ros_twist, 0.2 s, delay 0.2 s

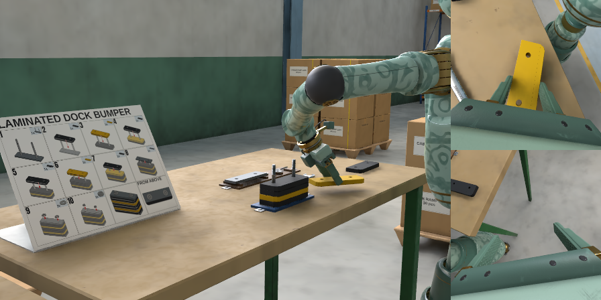R 408 -482 147, 44 37 -82, 64 -77 0, 110. L 336 271 41, -22 -52 -82, -92 40 -1, 54. Base. Camera -619 1566 403, 73 -66 -17, -67 -74 0

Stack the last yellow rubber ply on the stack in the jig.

right_twist: {linear: {x: 0.000, y: 0.000, z: 0.000}, angular: {x: 0.00, y: 0.00, z: 0.00}}
right_gripper: {position: 0.110}
left_twist: {linear: {x: 0.007, y: 0.149, z: 0.177}, angular: {x: 0.08, y: -0.02, z: 0.40}}
left_gripper: {position: 0.048}
cmd_vel: {linear: {x: 0.000, y: 0.000}, angular: {z: 0.00}}
